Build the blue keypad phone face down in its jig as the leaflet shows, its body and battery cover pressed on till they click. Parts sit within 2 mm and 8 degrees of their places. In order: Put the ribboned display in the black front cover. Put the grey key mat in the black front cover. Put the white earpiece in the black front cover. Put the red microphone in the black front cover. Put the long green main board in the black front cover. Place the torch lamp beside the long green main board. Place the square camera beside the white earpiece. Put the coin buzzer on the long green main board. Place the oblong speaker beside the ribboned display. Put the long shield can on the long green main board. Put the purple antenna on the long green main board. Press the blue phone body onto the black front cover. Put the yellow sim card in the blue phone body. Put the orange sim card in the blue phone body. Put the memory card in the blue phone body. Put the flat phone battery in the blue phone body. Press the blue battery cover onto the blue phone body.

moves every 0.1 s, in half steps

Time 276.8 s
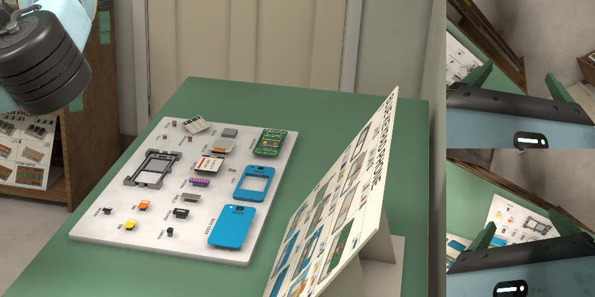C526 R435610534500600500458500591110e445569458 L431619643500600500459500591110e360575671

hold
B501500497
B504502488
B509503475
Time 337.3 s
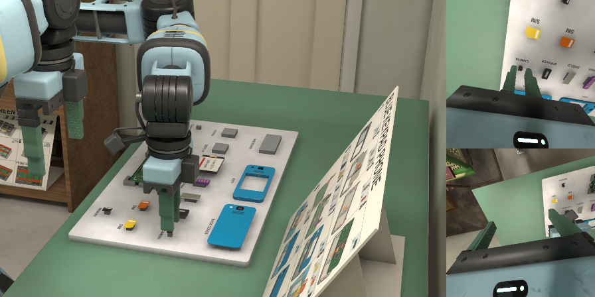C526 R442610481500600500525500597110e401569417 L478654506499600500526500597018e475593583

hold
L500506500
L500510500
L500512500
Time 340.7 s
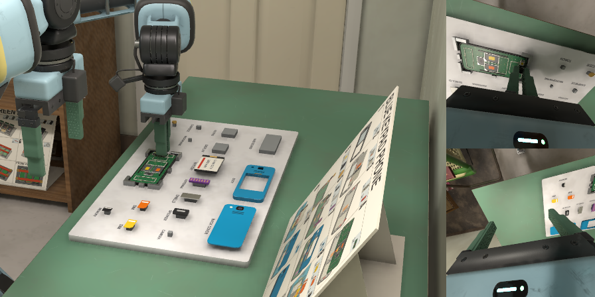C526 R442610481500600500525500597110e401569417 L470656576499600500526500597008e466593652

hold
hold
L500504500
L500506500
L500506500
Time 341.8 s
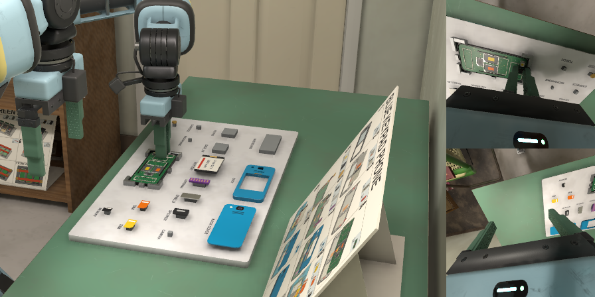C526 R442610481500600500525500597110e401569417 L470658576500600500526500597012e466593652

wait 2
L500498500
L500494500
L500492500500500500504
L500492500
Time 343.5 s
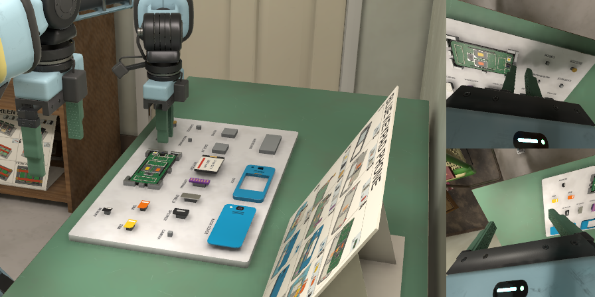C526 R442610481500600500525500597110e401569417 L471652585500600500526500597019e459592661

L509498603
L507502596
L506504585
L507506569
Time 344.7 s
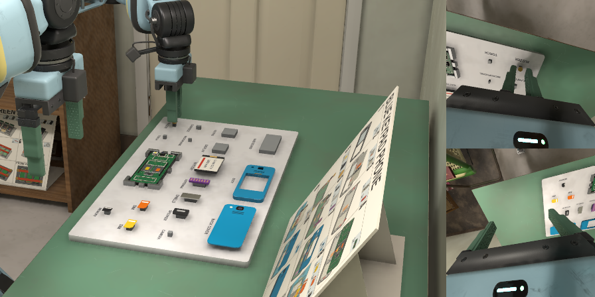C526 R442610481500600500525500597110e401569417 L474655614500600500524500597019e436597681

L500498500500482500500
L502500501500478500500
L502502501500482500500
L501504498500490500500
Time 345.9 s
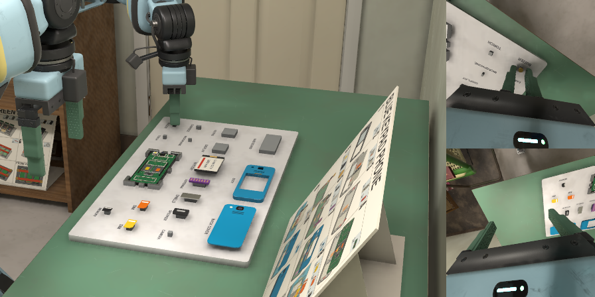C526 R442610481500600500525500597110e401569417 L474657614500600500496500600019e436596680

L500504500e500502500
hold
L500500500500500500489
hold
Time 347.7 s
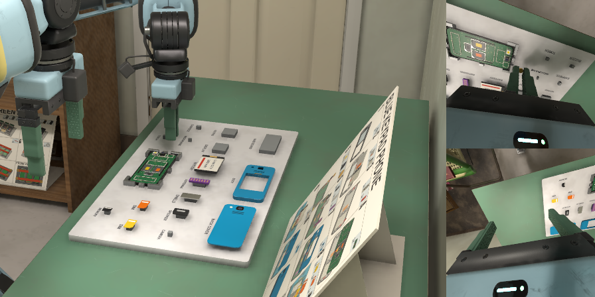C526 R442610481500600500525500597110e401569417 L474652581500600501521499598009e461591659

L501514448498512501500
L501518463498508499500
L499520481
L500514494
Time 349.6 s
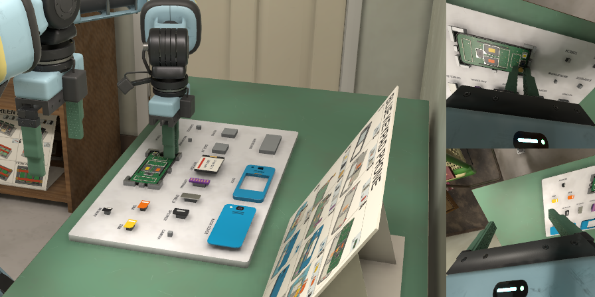C526 R442610481500600500525500597110e401569417 L474657575500600500526500596013e467593651

L500490500
L500490500
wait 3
L500500500
hold
hold
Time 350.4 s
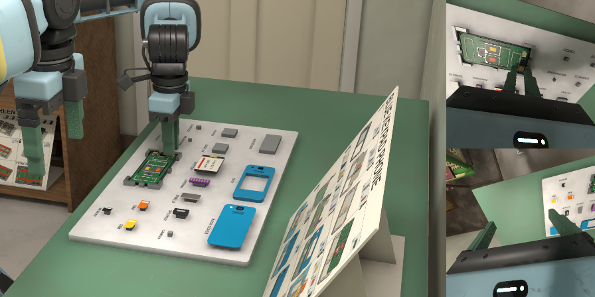C526 R442610481500600500525500597110e401569417 L474655575500600500526500596017e467592651

L500490492500494500518
L502482480500484500500
L507484456500470500500
L511490434500454500500e532488441
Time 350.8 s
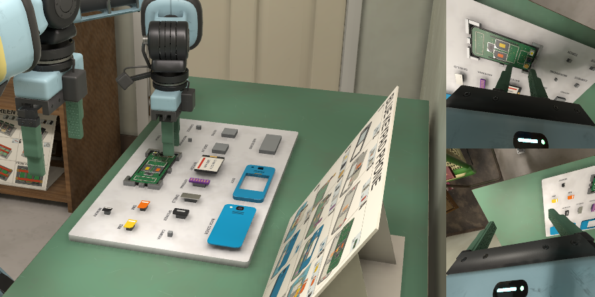C526 R442610482500600500525500597110e401569417 L475653570500600500514500599035e469591646

L512496424499444502500e532488428
L509496426500438500500e528490425
L511498428499436498500
L508504431500436500500
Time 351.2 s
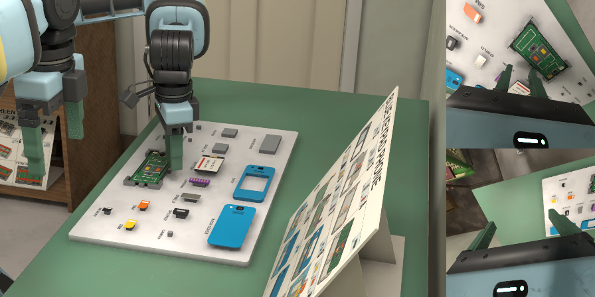C526 R442610481500600500525500597110e401569417 L477652554499600500469499595035e475589630

L510498432498436499500
L509500434498436499500
L510500432500436500500
L510500430500436500500e506494429
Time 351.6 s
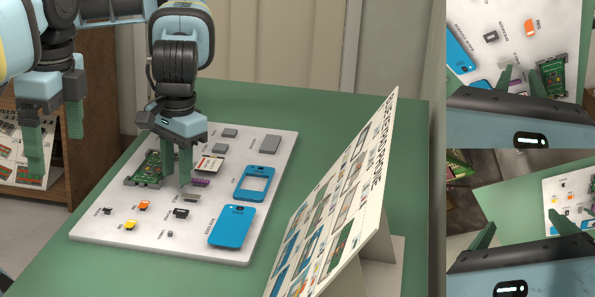C526 R442610482500600500525500597110e401569417 L479652538499600500428499569035e478590615

L510500432500442500500e503492434
L508500436498448499500
L507504440499456498500
L506506450501468498500
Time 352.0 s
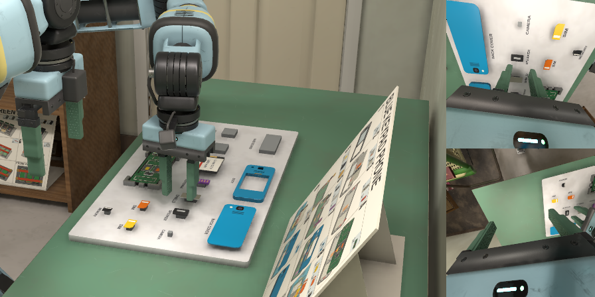C526 R442610481500600500525500597110e401569417 L481652524499600500406499535035e478589601

L505512468500480500500
L502514486498490499500
L501510496
hold
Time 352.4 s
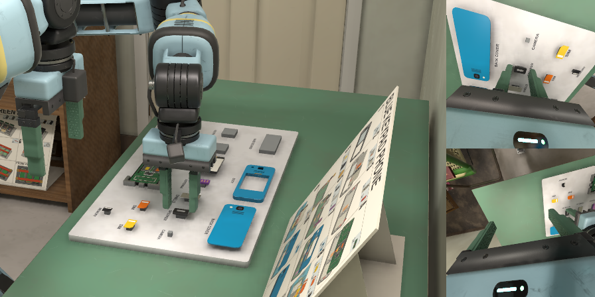C526 R442610482500600500525500597110e401569417 L482655520499600500403499525035e478590596

L500500500
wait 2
L500504500
L500510500
L500512500
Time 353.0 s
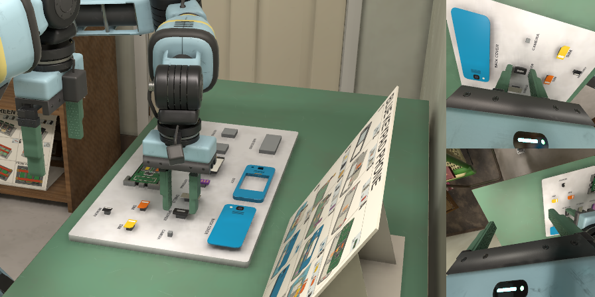C526 R442610481500600500525500597110e401569417 L482656520499600500403499526035e478591596

L500510500
hold
hold
L500500500500500500488
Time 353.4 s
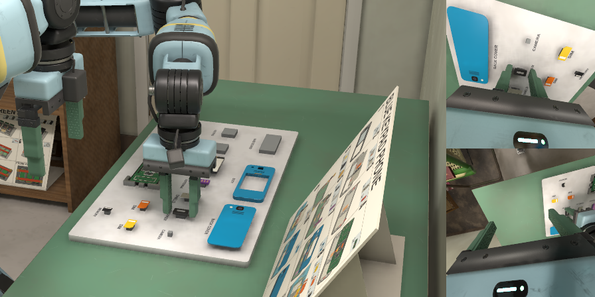C526 R442610481500600500525500597110e401569417 L482657520499600500403499526035e478592596

hold
hold
hold
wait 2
L500488500
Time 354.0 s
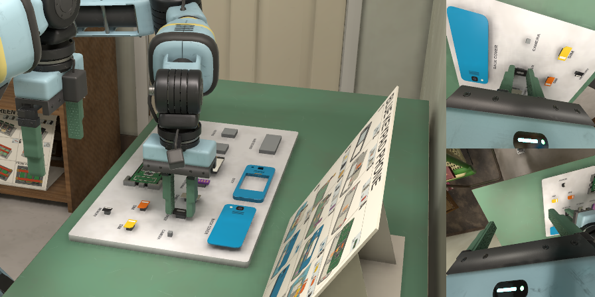C526 R442610481500600500525500597110e401569417 L482657520499600500403499526025e478592596

L498476508
L492474533
L484480560
L481488580
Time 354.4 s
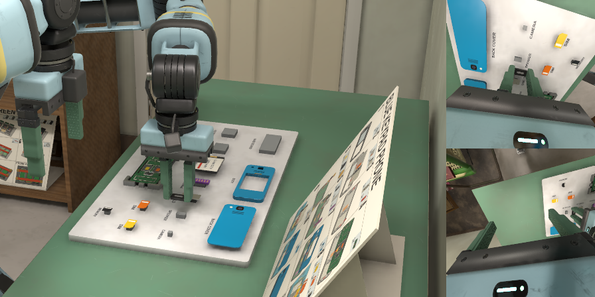C526 R442610481500600500525500597110e401569417 L480652526499600500403500526025e478589603

L477494591
L476500597e490490597
L475500599
L478500598
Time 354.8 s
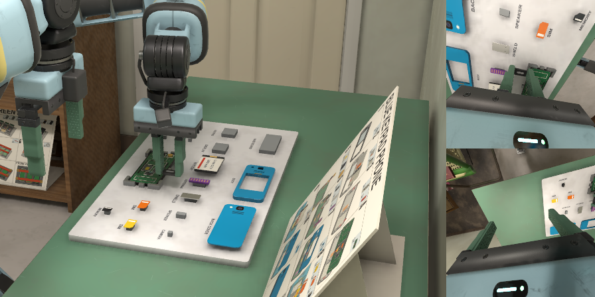C526 R442610481500600500525500597110e401569417 L475651547500600499403500526025e477587624

L478502596
L479504586
L481506574
L486514556e477502551
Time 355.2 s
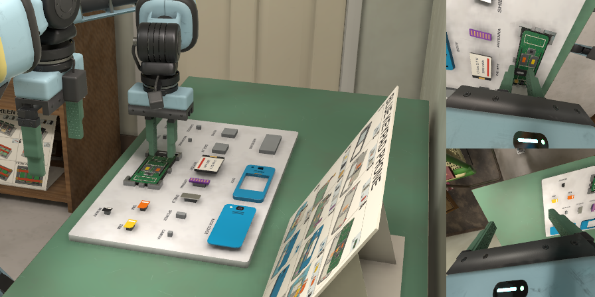C526 R442610482500600500525500597110e401569417 L470652566500600499403500526025e470589643

L491520539
L496520522
L498516506
L500510500
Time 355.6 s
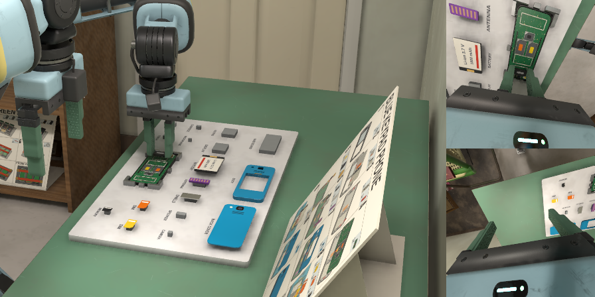C526 R442610482500600500525500597110e401569417 L469656572499600499403499526025e468590648

hold
hold
hold
L500504500
L500506500
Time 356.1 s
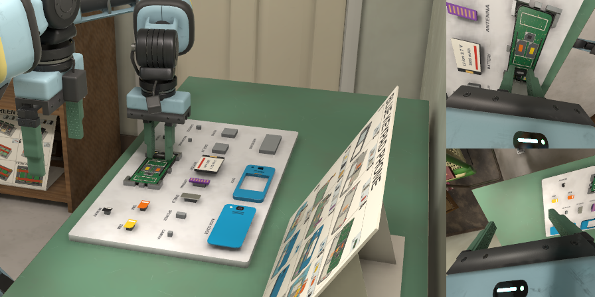C526 R442610481500600500525500597110e401569417 L469657572499600500403499526025e468591648

L500506500
L500504500
hold
hold
L500502500500500500504
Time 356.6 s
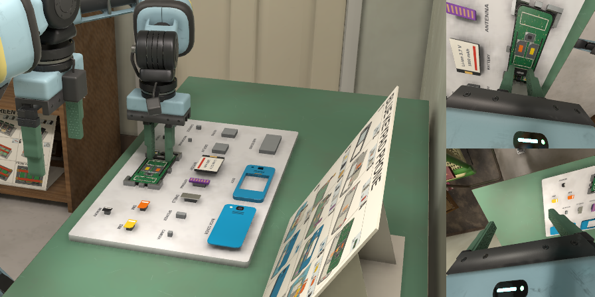C526 R442610481500600500525500597110e401569417 L469658572499600500403499526025e468591648

hold
hold
hold
L500496500
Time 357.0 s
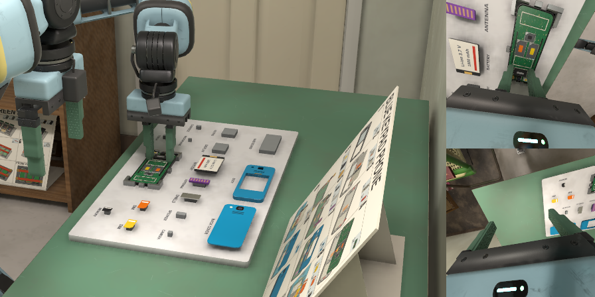C526 R442610481500600500525500597110e401569417 L469658572499600500403499526029e468591648

L500492500
L500492500500500500504
L500492500
L500492500
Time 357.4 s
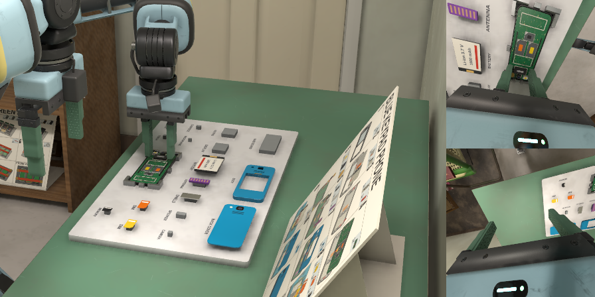C526 R442610481500600500525500597110e401569417 L469656572499600500403499526033e468590648

hold
hold
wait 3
L502492494
L506484487500500500510
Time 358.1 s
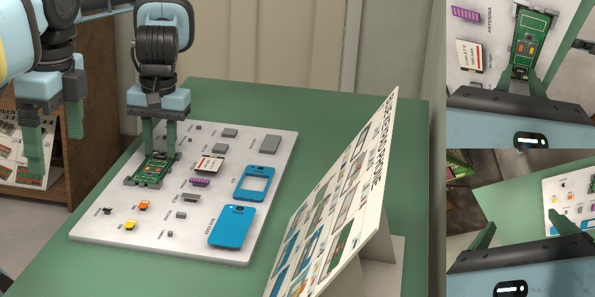C526 R442610482500600500525500597110e401569417 L470655571499600500403499526033e468590648

L513482468
L524486447
L533492429
L537498417
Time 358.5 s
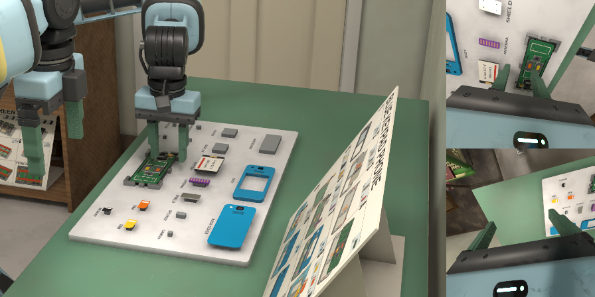C526 R442610481500600500525500597110e401569417 L475652558499600500403499526043e473588637

L535500415e527496416
L534500418e520496416
L532500426e514500429
L529504438e510506438
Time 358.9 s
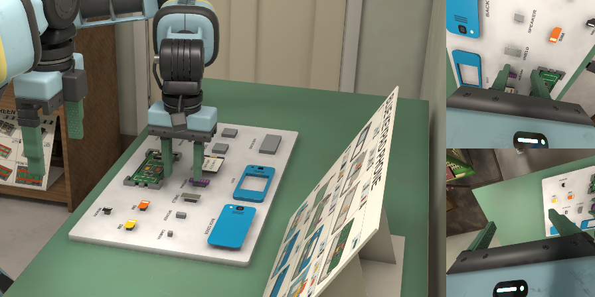C526 R442610481500600500525500597110e401569417 L482652541499600500403499526043e478588619

L522510452e506508450
L517514463e504508466
L508516479e502508478
L504512493
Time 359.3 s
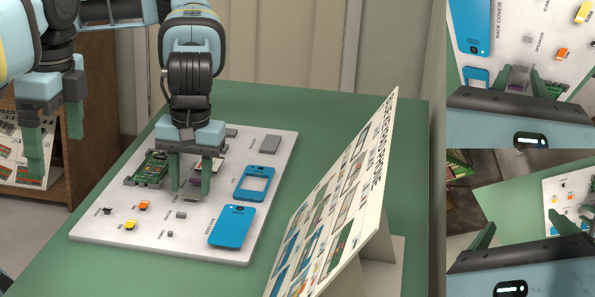C526 R442610481500600500525500597110e401570417 L485655534499600500403499526043e479590610

L500508500
hold
L500500500
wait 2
L500502500500502500500
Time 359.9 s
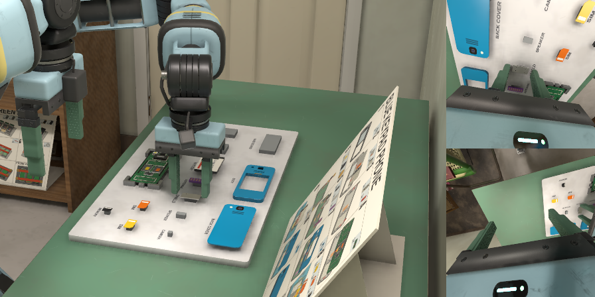C526 R442610481500600500525500597110e401569417 L485656534499600500403499526043e479590611

L500506500
L500508500
L500506500
L500504500
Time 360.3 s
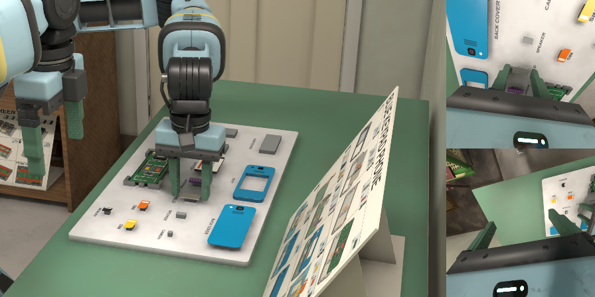C526 R442610481500600500525500597110e401569417 L485657534499600500404499527043e479591610

hold
L500500500500500500488
hold
hold
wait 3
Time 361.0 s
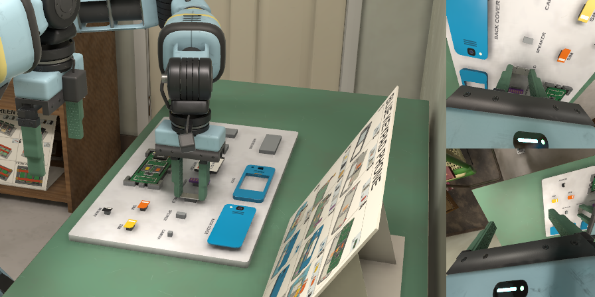C526 R442610481500600500525500597110e401569417 L485657534499600500404499527033e479591610

L499488502
L495476509
L482474534
L467478563
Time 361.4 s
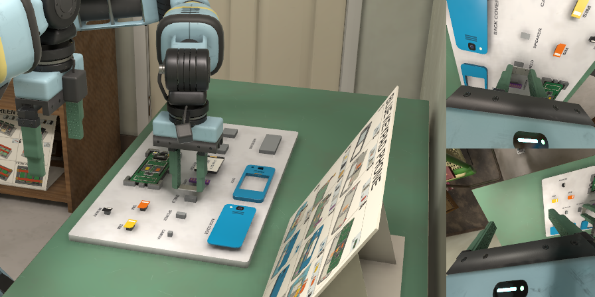C526 R442610481500600500525500597110e401569417 L484654537499600500404500527033e478589614

L454488585
L450496592
L453502588e477492587
L458506579
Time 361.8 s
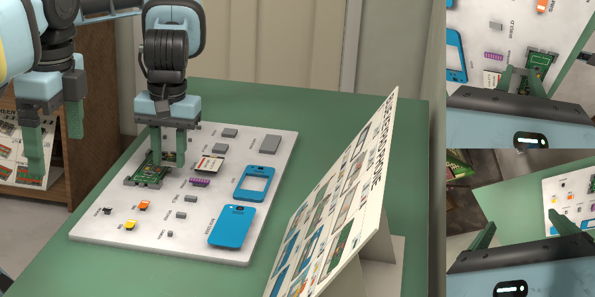C526 R442610482500600500525500597110e401569417 L474652557500600499404500527033e474587633

L465512563
L474518545
L487522523
L496520507
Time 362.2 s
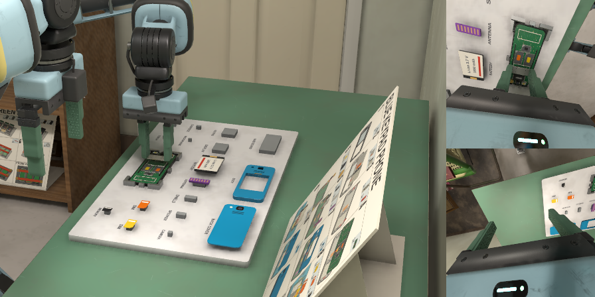C526 R442610482500600500525500597110e401569417 L468655567500600499404500527033e470589643

L499512502
hold
hold
hold
L501502498
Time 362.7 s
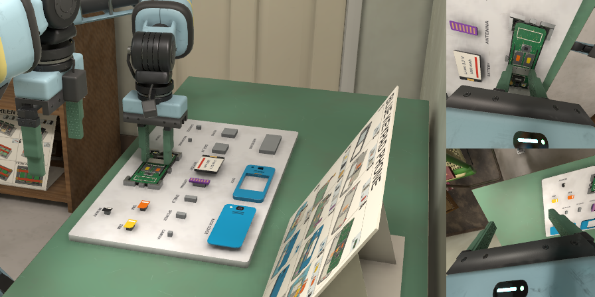C526 R442610481500600500525500597110e401569417 L468657567499600500404499527033e470590643

L501504498
L500504500500498500500
hold
hold
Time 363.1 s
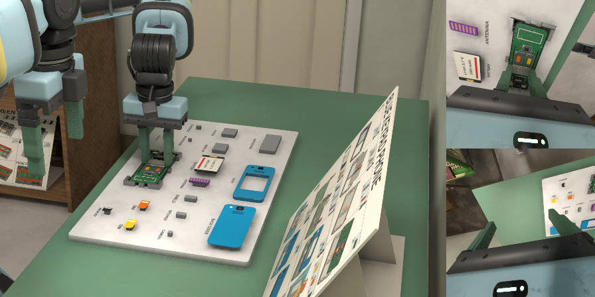C526 R442610481500600500525500597110e401569417 L468658567499600500403499526033e471591643

hold
L500498500
L500500500
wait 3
L500500500500500500504
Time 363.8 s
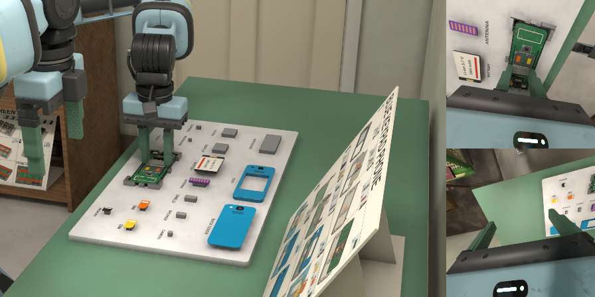C526 R442610481500600500525500597110e401569417 L468658567499600500403499526035e471591643

hold
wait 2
L500498500
L500494500
L500492500500500500504
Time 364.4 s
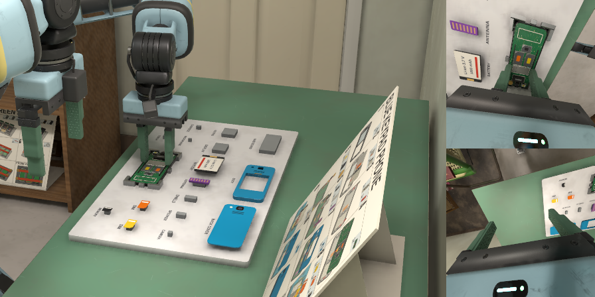C526 R442610481500600500525500597110e401569417 L468657567499600500403499526038e471590643

L500492500
L500492500
hold
hold
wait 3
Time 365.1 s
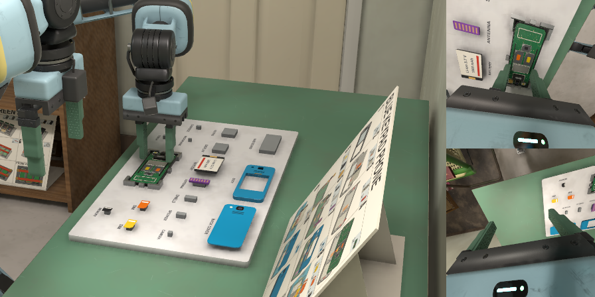C526 R442610481500600500525500597110e401569417 L468656567499600500403499526041e470590643

L502492499500508500500
L506484493500516500480
L515484486500530500500
L525490478500546500500
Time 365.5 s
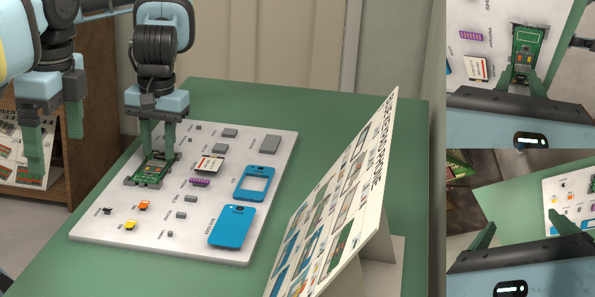C526 R442610481500600500525500597110e401569417 L470653565499600500408500538027e471589642

L528494475500556500500e512492474
L529496473500562500500
L528496475500564500500
L528498477500564500500
